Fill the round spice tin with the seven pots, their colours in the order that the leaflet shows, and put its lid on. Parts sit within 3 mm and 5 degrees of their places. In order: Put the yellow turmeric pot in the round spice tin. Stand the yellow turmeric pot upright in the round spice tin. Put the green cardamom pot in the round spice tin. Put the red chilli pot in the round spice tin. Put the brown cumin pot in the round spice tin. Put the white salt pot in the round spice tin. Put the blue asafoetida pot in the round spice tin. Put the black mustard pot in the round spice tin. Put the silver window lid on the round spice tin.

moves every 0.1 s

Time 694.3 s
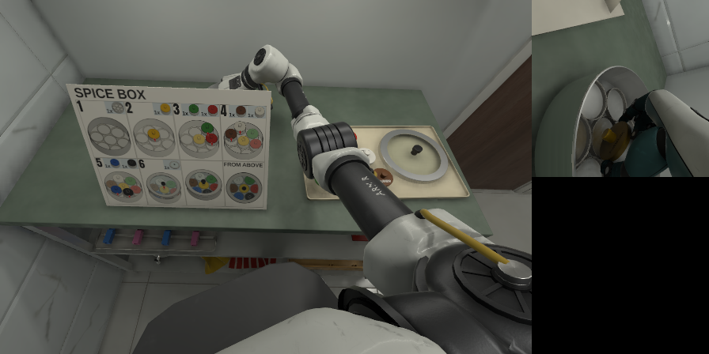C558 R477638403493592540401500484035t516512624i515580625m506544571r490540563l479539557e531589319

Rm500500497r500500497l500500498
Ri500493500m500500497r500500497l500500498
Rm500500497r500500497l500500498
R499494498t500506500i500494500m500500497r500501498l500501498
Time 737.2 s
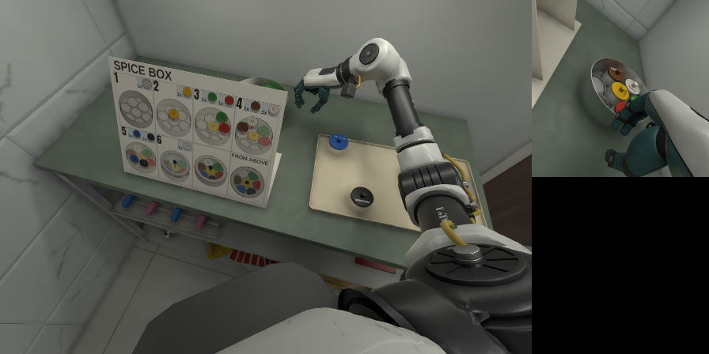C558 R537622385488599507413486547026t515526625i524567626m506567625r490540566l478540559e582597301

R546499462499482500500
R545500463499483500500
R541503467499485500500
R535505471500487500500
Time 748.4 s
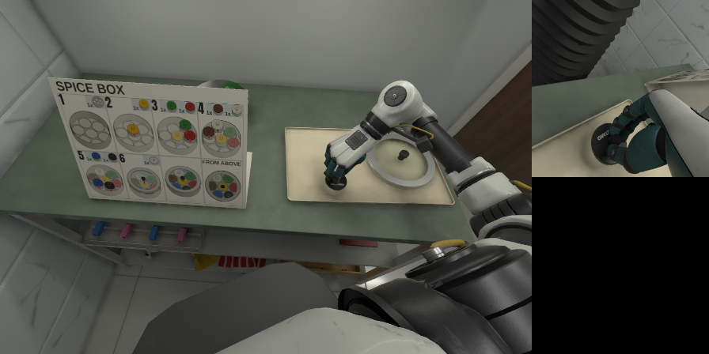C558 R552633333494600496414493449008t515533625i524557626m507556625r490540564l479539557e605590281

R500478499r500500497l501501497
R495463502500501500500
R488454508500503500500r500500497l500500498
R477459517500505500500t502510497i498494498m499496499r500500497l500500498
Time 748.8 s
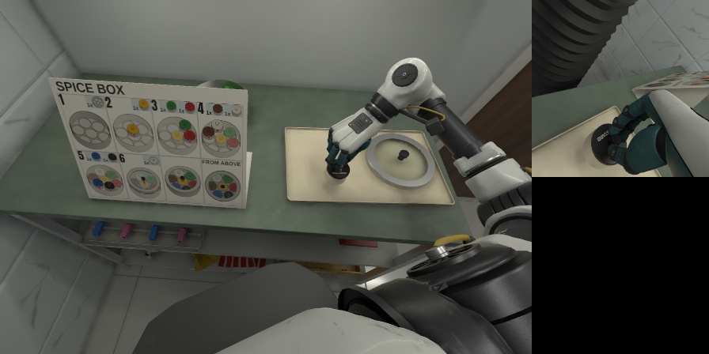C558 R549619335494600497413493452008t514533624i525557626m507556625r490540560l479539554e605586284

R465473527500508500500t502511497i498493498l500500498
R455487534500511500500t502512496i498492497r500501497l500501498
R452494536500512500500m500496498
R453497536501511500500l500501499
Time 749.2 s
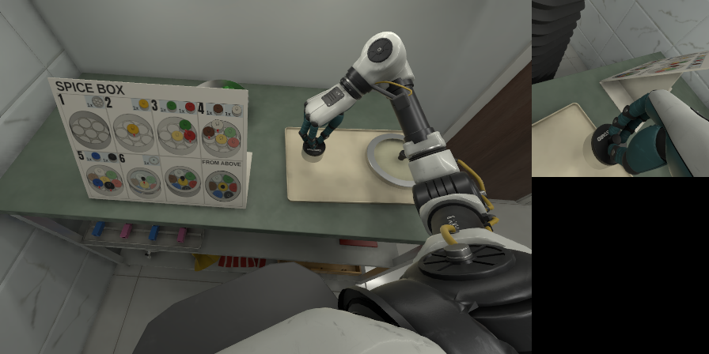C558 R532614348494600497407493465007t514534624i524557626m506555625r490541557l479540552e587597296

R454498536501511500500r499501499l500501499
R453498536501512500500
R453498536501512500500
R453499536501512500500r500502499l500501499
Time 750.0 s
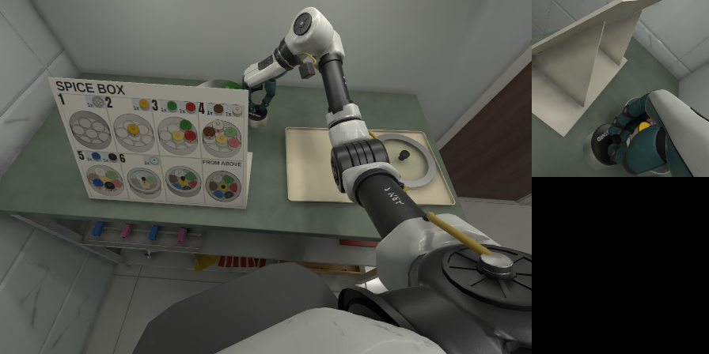C558 R495614378493600498400493495007t514534624i524557626m506555625r490543556l478542550e548596315

R454499537502512500500
R457501535501511500500
R460503532501510500500
R472504523502508500500
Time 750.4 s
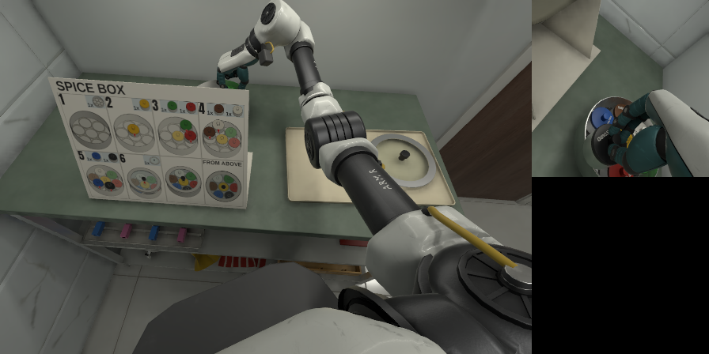C558 R478615392493600499401493509007t514534624i524557626m506555625r490543556l478542550e534584321

R486502511
hold
hold
hold
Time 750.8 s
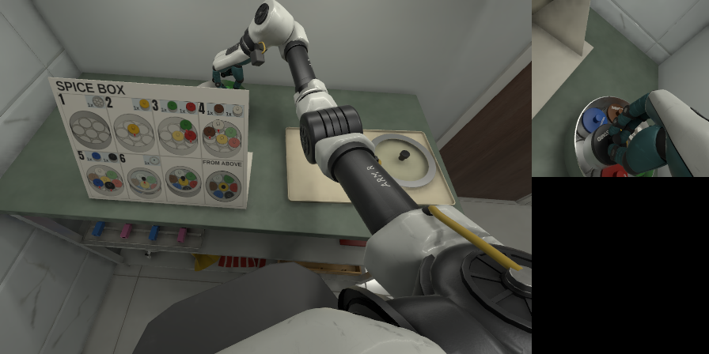C558 R476615393493600501401493511007t514534624i524557626m506555625r490543556l478542550e531582322

hold
R500499499
R500506498
R499518498
R498529498
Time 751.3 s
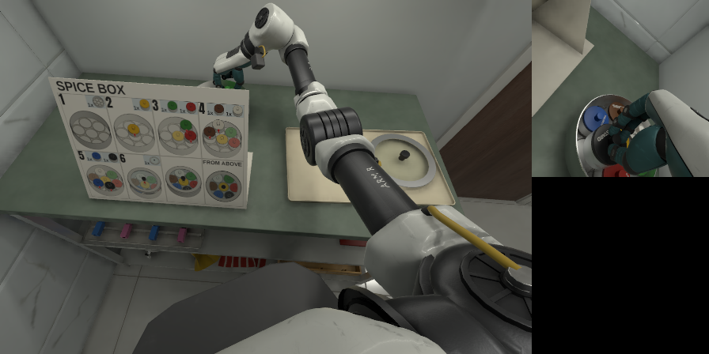C558 R476619394493600501401493512007t514534624i524557626m506555625r490543556l478542550e532583322

R498532498
R499527498
R500519498
R500512498m500498499
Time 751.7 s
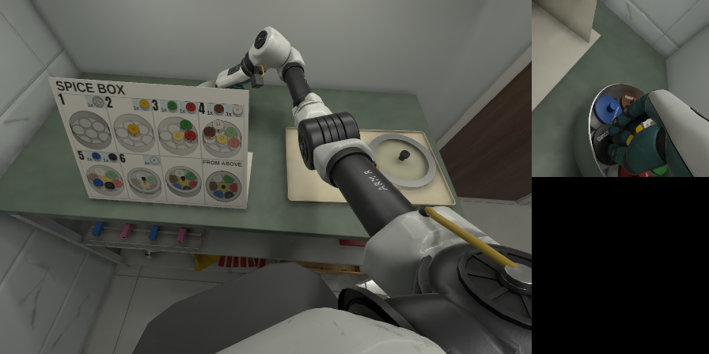C558 R476630393493600501401493512007t514534624i524557626m506555625r490543556l478542550e531584321

R500507498
R499503498t501506499i499496499m500499500
Rt500499500i500499500m500499500
Rt500498500i500502500m500502500
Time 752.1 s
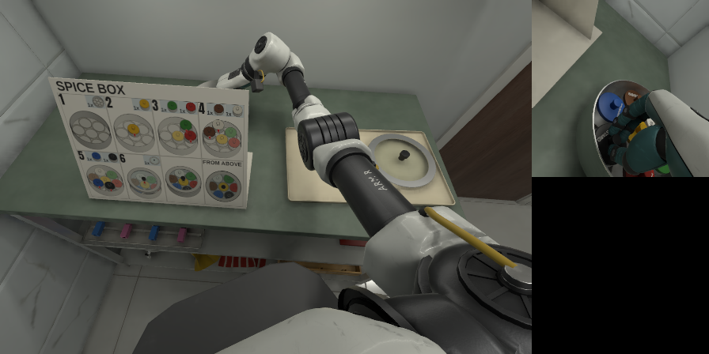C558 R476633394493600501401493512008t514533624i525557626m506556625r490543556l478542550e531585321

Rt500496500i500505500m500504500
Rt500497500i500505500m500505500
Ri500504500
Rt501498500
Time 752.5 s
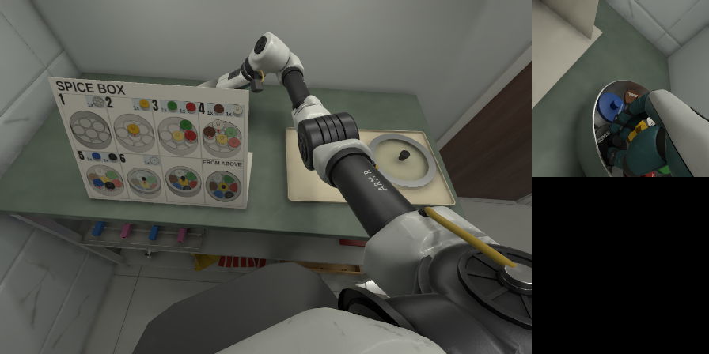C558 R476633394493600501401493512017t514529624i525562626m506560625r490543556l478542550e531585321

hold
hold
R501498498
hold
hold
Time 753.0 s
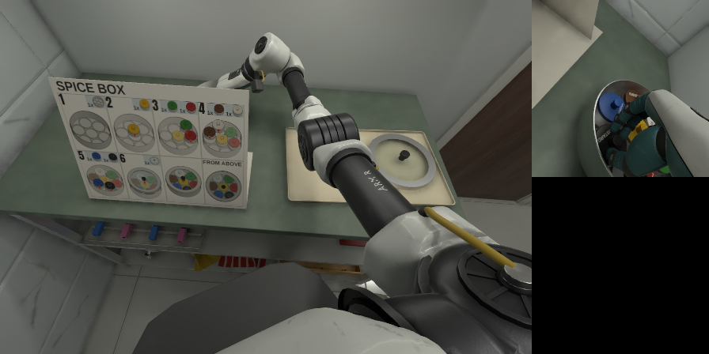C558 R476633393493600501401493512018t515528624i524563626m506561625r490543556l478542550e531585321

hold
R501484498
R504471497t500495500i500507500m500508500r500499502l500499501
R521467493500499500500i500509499m500510500r500497503l501498505
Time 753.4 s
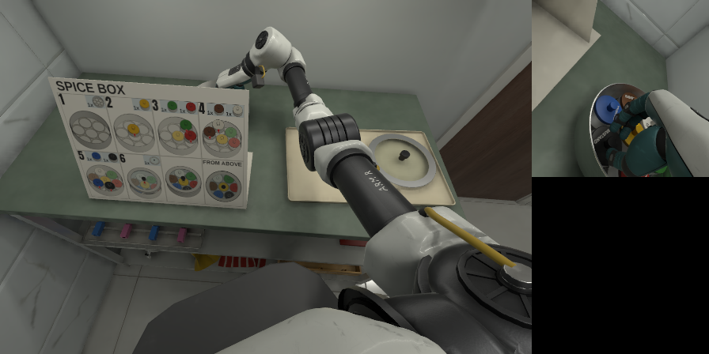C558 R477627393493600501401493512021t515527624i524564626m506562625r490543556l478542551e532585320

R539477487499498499500r500499505l500498504
R553486484499497499500i499503500r500499503l501498506
R557493482500496499500r500501505
R558498482500496499500r500499505l501499504
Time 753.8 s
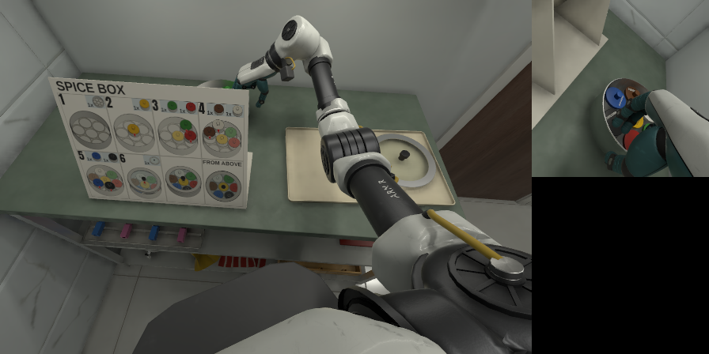C558 R495621388494600501401494508032t515523624i524571626m506570625r490541561l479539557e545592317

R557499482499497499500
R558499482499497499500r500500502
R557499482499496499500r500500501
R558499482500496499500r500500501
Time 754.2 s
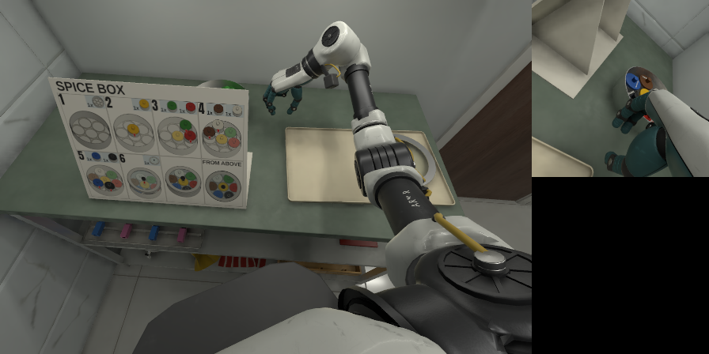C558 R518622381495600500400495503033t515523624i524571626m506570625r490541565l479539559e562596312

R557498483500497499500
R557498482500497499500
R557498482499497499500
R557498482499496499500
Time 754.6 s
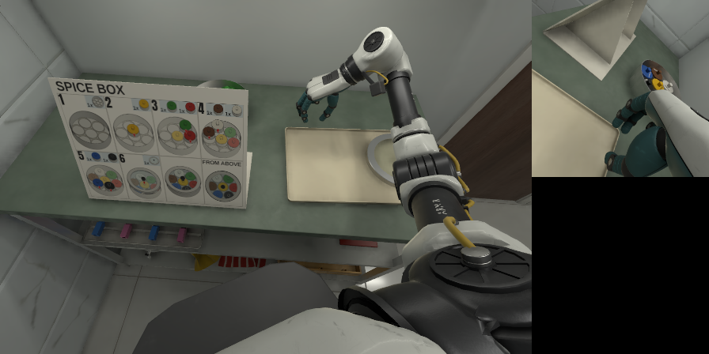C558 R541622375496600500400496499033t515523624i524571626m506570625r490540566l479539559e579594305

R556498483500496498500
R556498483500497498500
R557498482500497499500
R556499482499497499500
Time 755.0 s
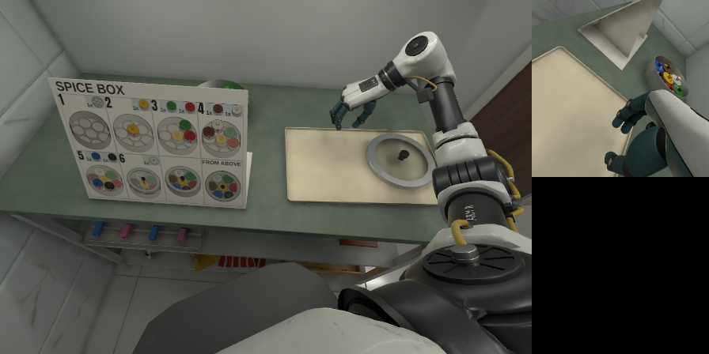C558 R564621369498600500400498494033t515523624i524571626m506570625r490540566l479539559e593588298

R557499482500497499500
R556499483500497499500
R557499482500496499500
R556502482500496498500
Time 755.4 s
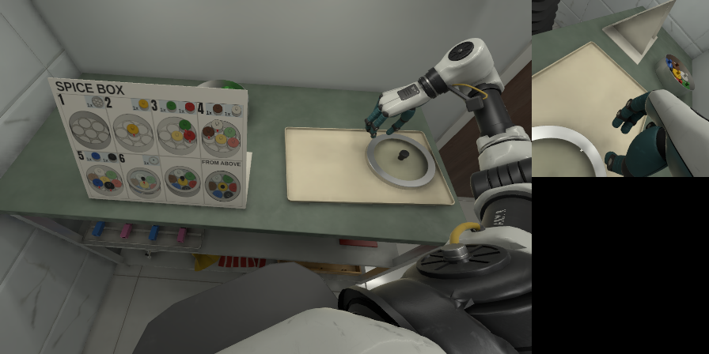C558 R587622362498600500401498490033t515523624i524571626m506570625r490540566l479539559e603580293

R554507482500497498500
R544517485500498499500
R532524489500498499500
R515519494
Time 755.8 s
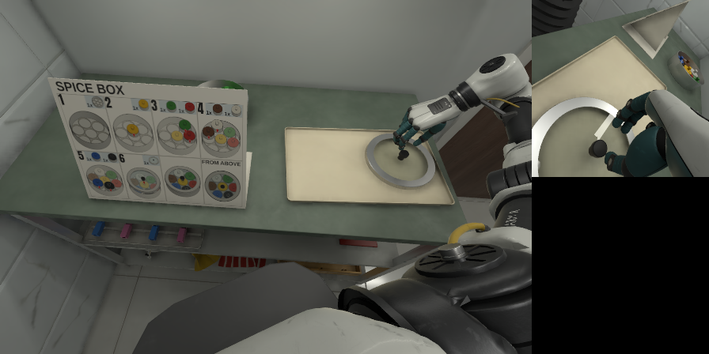C558 R605628357499600501401499486033t515523624i524571626m506570625r490540566l479539559e605577292

R504507497
hold
hold
hold
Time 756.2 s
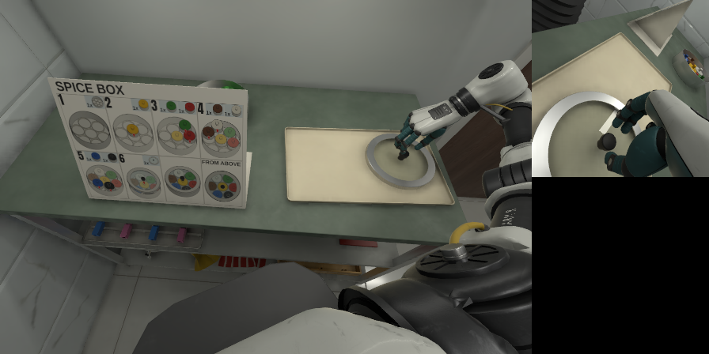C558 R607630357500600500401500486033t515523624i524571626m506570625r490540566l479539559e604577292

hold
hold
R497498497
hold
hold
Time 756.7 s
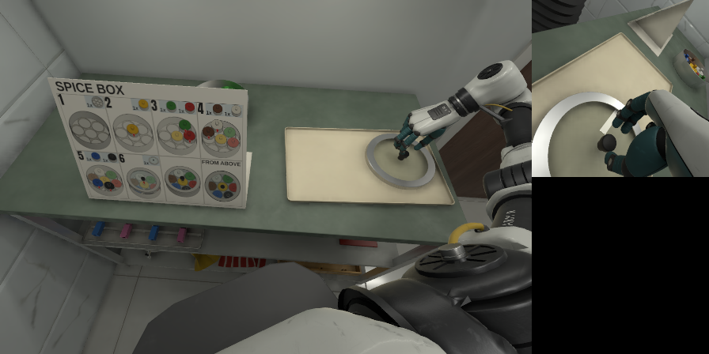C558 R607630356500600500401500486033t515523624i524571626m506570625r490540566l479539559e604577292

R499498498
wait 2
R499505499
R499512499
R498517499
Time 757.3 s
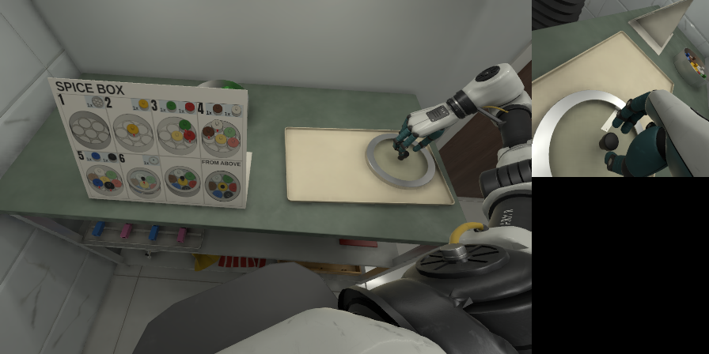C558 R607633357500600500401500486033t515523624i524571626m506570625r490540566l479539559e603579293

R499516498t500505500i500494500m500496500
R499512498
R499506498i500494499m500496500
R499502498t500504500i500494499m500496500
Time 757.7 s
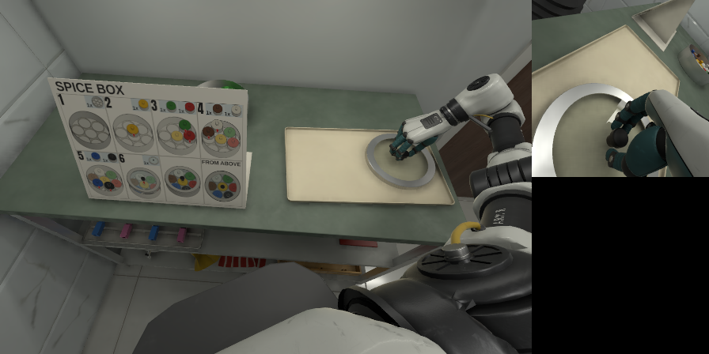C558 R607639357500600500401500486023t515527624i524565626m506567625r490540566l479539559e601581294

Rt500504500i500494500m500496500
Rt500504500i500496500m500496500
Rt500504500i500502500m500496500
Rt500499500m500496500
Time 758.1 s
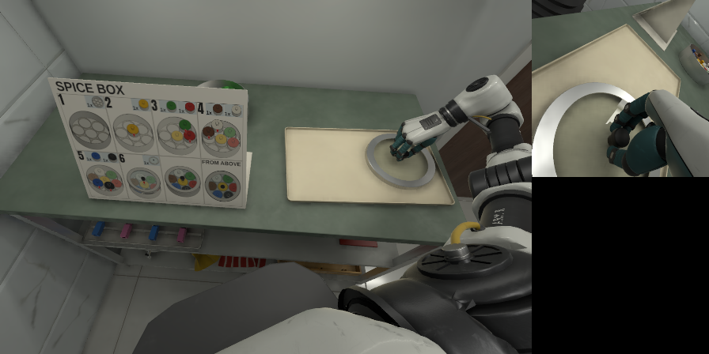C558 R607639357500600500401500486016t515531624i524562626m506562625r490540566l479539559e601581294

Rm500495500
R498498498t501504499i500496499m500499499
Rt501510498i499493499m500497498r500500498l500501498
Rt501509498i499494499m500498498r500500497l501500497
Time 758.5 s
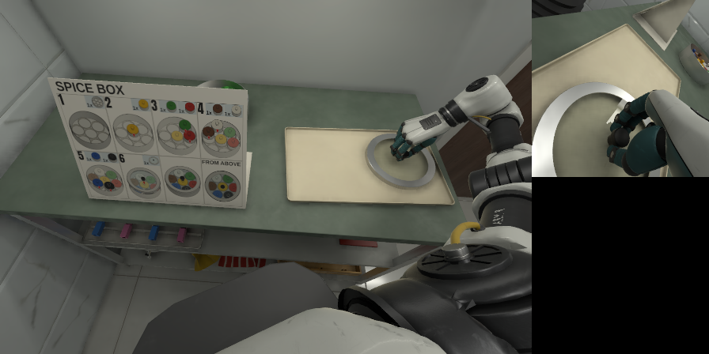C558 R607639357500600500401500486014t515532624i524561625m506560625r490540565l479539558e601581294

R499498498t500507498i499497499l501500497
Rt501507498i499496499m500497499r500500497l501500497
Rt501509498i499495499r500500497
Rl500500498
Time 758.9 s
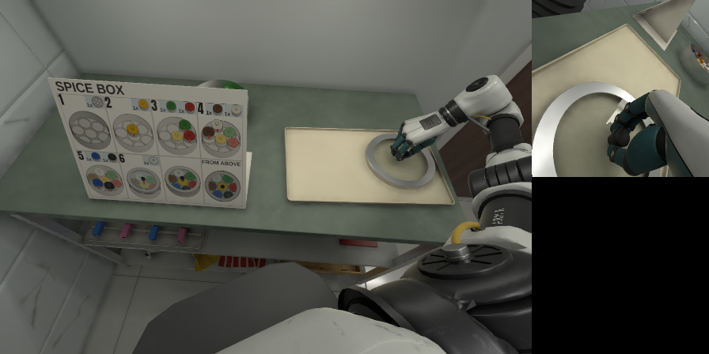C558 R607639357500600500401500486013t515533624i523561625m506560625r490540561l479539555e601581294

R498490498r500500497l500500498
R498477498m500496498l500501498
R493462500500501500500
R482453504500503500500t501509497i499494498r500501498l500501498
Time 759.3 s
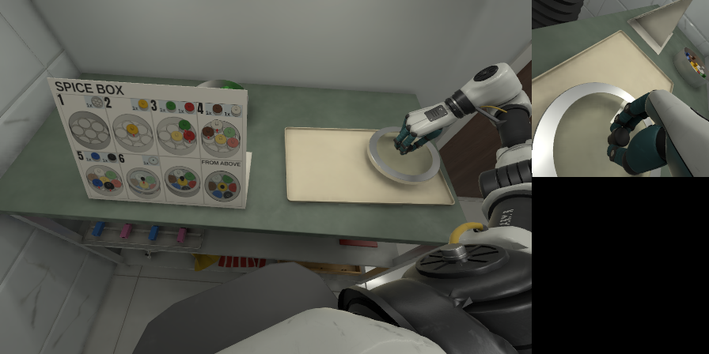C558 R605630357500600500401500487013t515533624i523562626m506560625r490540559l479540553e603578292

R467457508500506500500t501510497
R454468513500509500500t501512496i499493498m500495498l500501499
R446482517500510500500t501513496r499501499
R442491519500511501500
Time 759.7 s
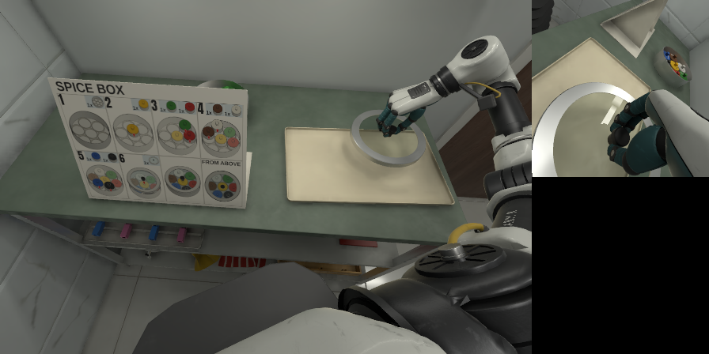C558 R587620364501600500400501498013t515533624i524562625m507560625r490541557l479541551e605578291

R442495519500511501500t501512496l500501499
R441497519500511501500r500501499
R441497519501511500500
R442497518501511500500
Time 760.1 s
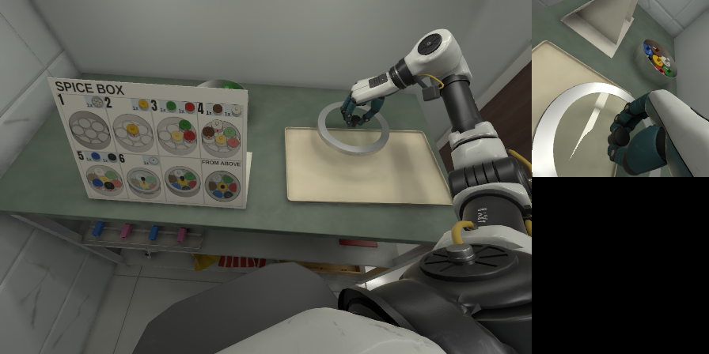C558 R564619371501600500401501514012t515534624i524562626m507560625r490542556l478542551e596586296

R443497518501511500500
R443497518500510501500
R441497519501510501500
R442497519501511500500
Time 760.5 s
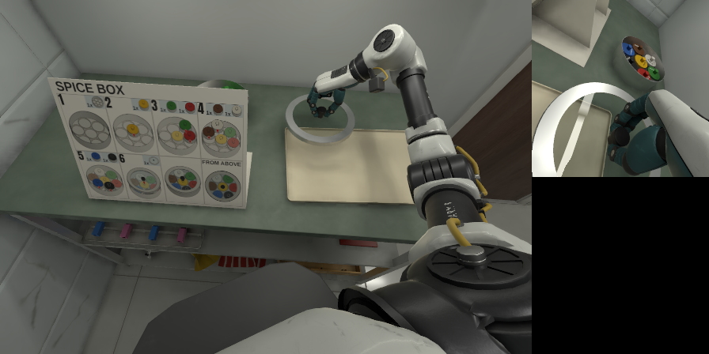C558 R541619379500600500404500528012t515534624i524562626m507560625r490542556l478542550e583593303

R442498518501511500500
R443497518500511500500
R442497518500511500500
R442497519501511500500
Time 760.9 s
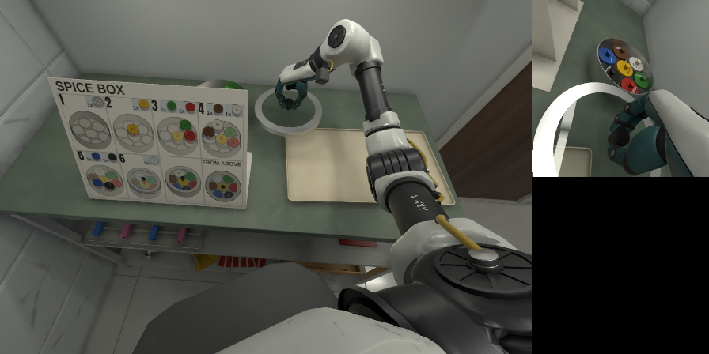C558 R518619387500600499409501542012t515534624i524562626m507560625r490542556l478542550e566596310

R442497518501511500500
R442497518501510500500
R443497518501510500500
R443498518501511500500i499492497r500501500
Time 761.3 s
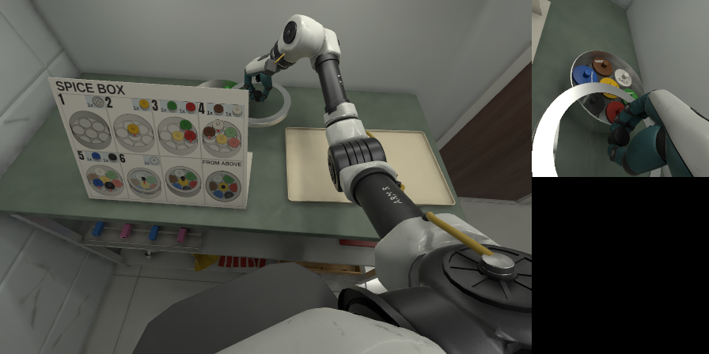C558 R495619395500600499416501555012t515534624i524562626m507560625r490542556l478542550e547595315

R442497519501511500500
R442497519501511500500
R446499518501510500500
R451503515501509500500
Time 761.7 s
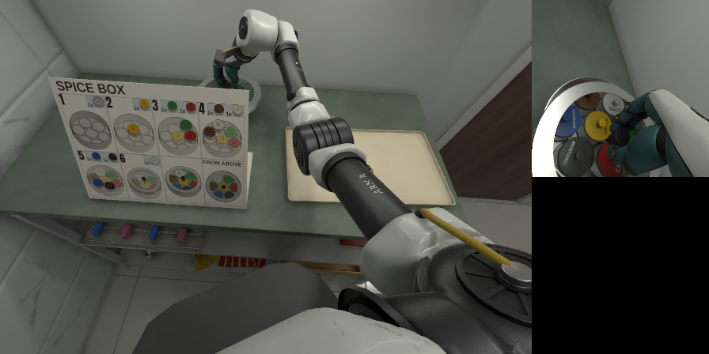C558 R473620403501600499425501566012t515533624i524561625m507560625r490543556l478542550e529587319

R465503510501507500500
R482501504
hold
hold
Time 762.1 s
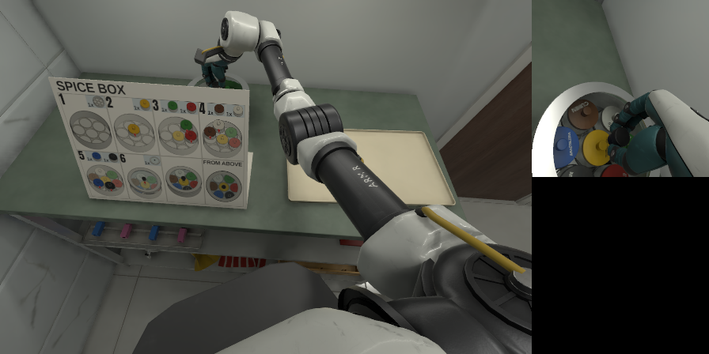C558 R466621405501600499428501570012t515533624i524561625m507560625r490543556l478542550e522580321

hold
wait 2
R500498499
R501498500
hold
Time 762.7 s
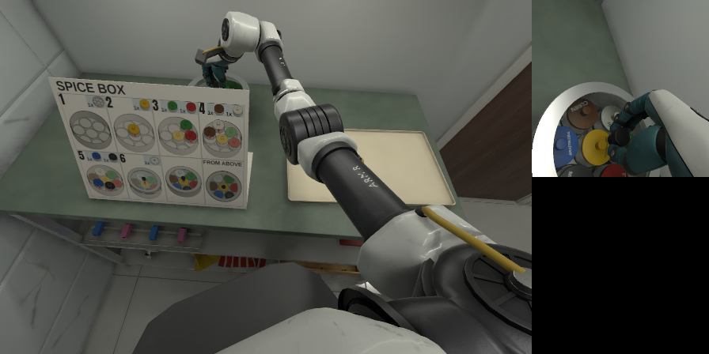C558 R467621405500600500428501570012t515533624i524561625m507560625r490543556l478542550e522580321

hold
hold
R500503497
R500509497
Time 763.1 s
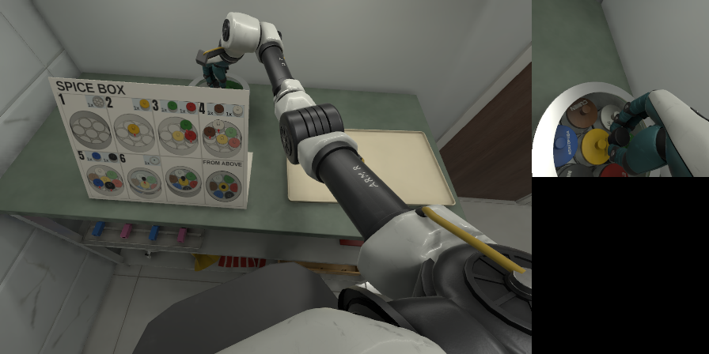C558 R467622405500600500428501570012t515533624i524561625m507560625r490543556l478542550e522580321

R500512497
R500510498
R500508498
R500506498
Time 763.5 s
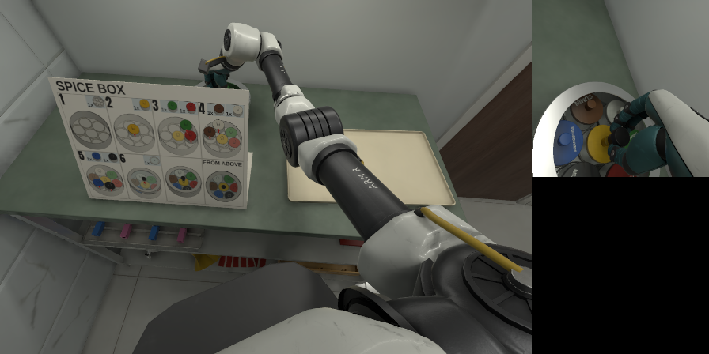C558 R467627405500600500428501570012t515533624i524561625m507560625r490543556l478542550e523581320

R500502498
R500501498t501509497i499494498m499497499
R500499498t500503500i500498500m500499500
R500498498t500499500i500501500m500501500
Rt500497500i500504500m501503500
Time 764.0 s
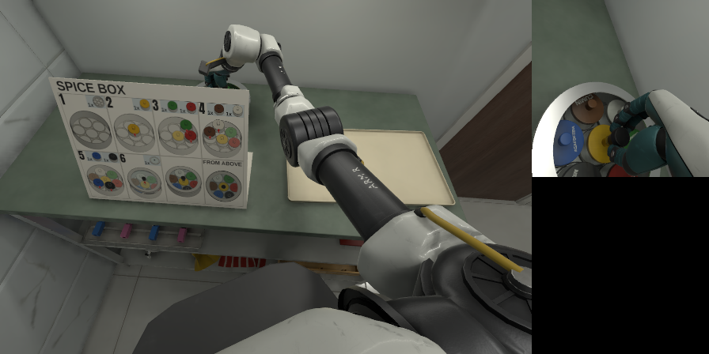C558 R467628406500600500428500570014t515532624i524562625m506561625r490543556l478542550e522581321

Rt500495500i500505500m500505500
Rt500492500i500508500m500509500r500498503l500498504
Rt500491500i499508500m500507500r500499503l500499503
Ri499507500m500504500r500498507l501498506
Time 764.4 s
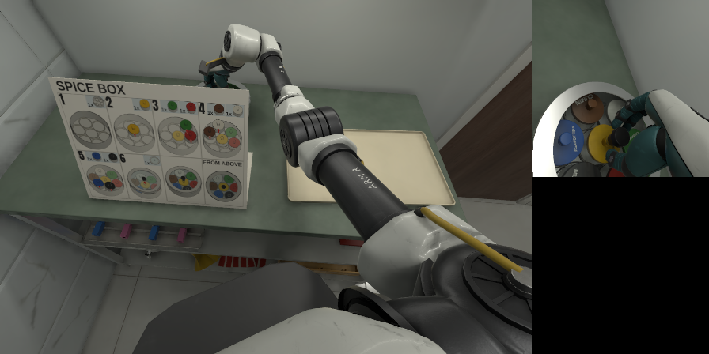C558 R467628405500600500428500570029t515525624i524569625m507569625r490542558l478540553e522581320

R500495498t500492500i499511500m500507500r500500504l501499503
R500486498t500488500i499518499m500513500r500500504l500500502
R500473498i500512500r500500502l500500502
R499460498i500504500r500500502
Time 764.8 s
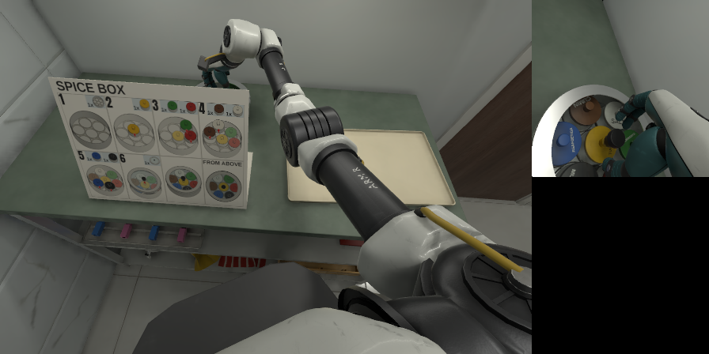C558 R467623405500600500428501570055t515513624i523586625m507580625r490541564l478540557e523581320

R500453494i501497501
R501452488r500499501l500500502
R504457479r500499501
R506469467r500499501
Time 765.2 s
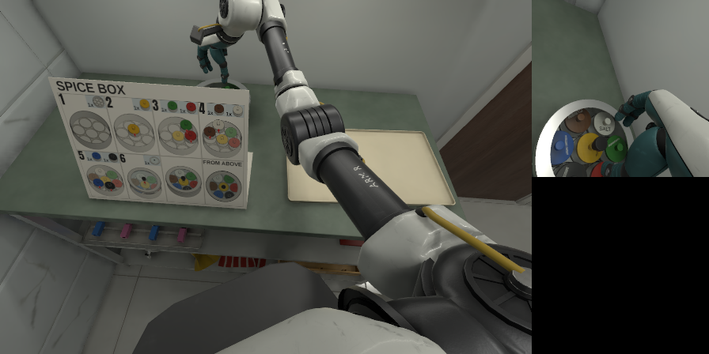C558 R468605401500600500428500570057t515511624i524583626m507583625r490540565l478539559e523581321

R508483459
R508493457
R506497464
R503500479
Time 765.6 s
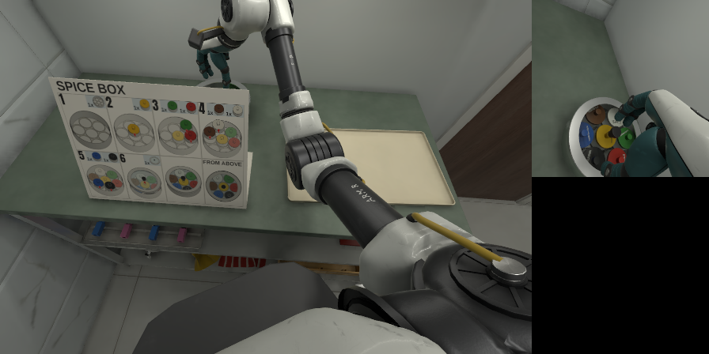C558 R471601386500600501429500570057t515511624i524583626m507583625r490540566l478540559e526594315

hold
R499499498
hold
hold
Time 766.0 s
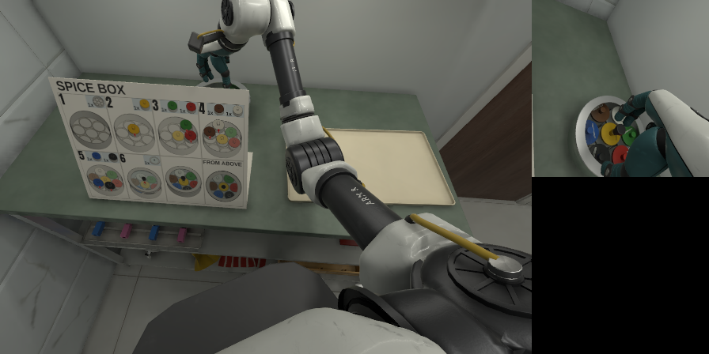C558 R471601385500600500428500570057t515511624i524583626m507583625r490540566l478540559e526595314

hold
hold
R500499499
hold
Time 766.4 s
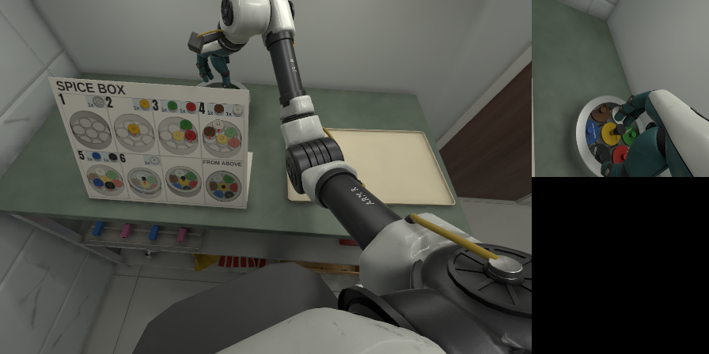C558 R471601385500600500428500570057t515511624i524583626m507583625r490540566l478540559e526595314

hold
hold
hold
hold
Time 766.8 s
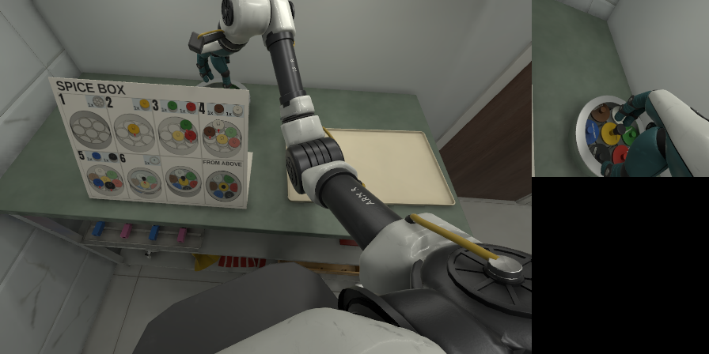C558 R471601385500600500428500570057t515511624i524583626m507583625r490540566l478540559e526595314

done
